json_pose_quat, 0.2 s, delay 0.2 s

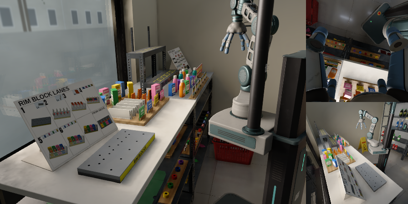R 292 -254 1225, 0 0 -100, 0 100 0, 160, tips 0 -93 158, 93 0 158, 0 93 158, -93 0 158. Base. Camera -490 1090 1395, 72 -62 -31, -66 -75 -4
{"arm": {"position": [0.292, -0.254, 1.225], "rotation": [0.000, 0.000, -1.000, 0.000], "gripper": 0.160, "thumb": [0.000, -0.093, 0.158], "index": [0.093, 0.000, 0.158], "middle": [0.000, 0.093, 0.158], "ring": [-0.093, 0.000, 0.158]}, "base": [0.000, 0.000, 0.000]}

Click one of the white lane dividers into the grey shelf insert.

{"base": [0.019, 0.002, 0.214]}
